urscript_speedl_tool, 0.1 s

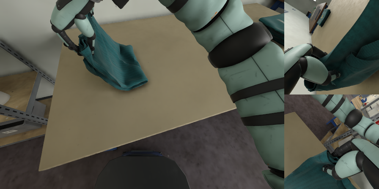R -138 157 212, -4 100 9, -96 -1 -27, 2, tips 15 33 103, 18 47 105, 4 47 105. L -193 156 403, 7 98 19, -96 12 -26, 2, tips 14 -33 103, 18 -47 105, 4 -47 105. Base. Head 0 40. Camera 359, 0 87 49, 100 0 0

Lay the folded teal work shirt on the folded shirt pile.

speedl(in_tool([-0.007, -0.035, -0.054, -0.07, -0.02, 0.00]), a=5) # right
rq_move(254) # right
set_thumb([0.000, 0.000, 0.000]) # right
set_index([0.000, 0.000, 0.000]) # right
set_middle([0.000, 0.000, 0.000]) # right
speedl(in_tool([-0.007, -0.036, -0.047, -0.03, -0.01, 0.00]), a=5) # left
rq_move(255) # left
set_thumb([0.000, 0.000, 0.000]) # left
set_index([0.000, 0.000, 0.000]) # left
set_middle([0.000, 0.000, 0.000]) # left
set_base([0.000, 0.000, 0.00])
set_head([0.00, 0.00])
